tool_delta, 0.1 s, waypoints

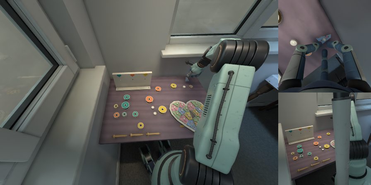R 449 553 615, 0 95 31, 88 -15 45, 17, tips 0 -16 147, 14 8 146, -14 8 147. Base. Camera 632, 0 79 61, 100 0 0

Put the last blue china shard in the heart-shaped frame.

R508509507500500501499t500501499i499500499m500500500 B499500500
